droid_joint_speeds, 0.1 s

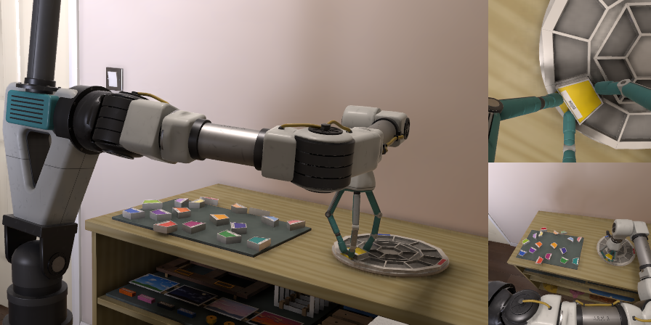R joints 76 82 -66 92 -93 93 -81, 488 -489 31, 0 0 -100, 2 -100 0, 34, tips 0 -15 199, 36 20 200, -12 7 200. Torso joints 258. Base. Camera -776 -1072 494, 80 56 -19, 58 -81 4

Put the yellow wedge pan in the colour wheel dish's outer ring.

[-0.01, -0.01, 0.00, -0.01, 0.00, 0.00, 0.00, 0.89, 0.000, -0.040, 0.003, 0.068, 0.042, 0.005, -0.037, 0.009, 0.002, 0.000, 0.000, 0.000, 0.00]
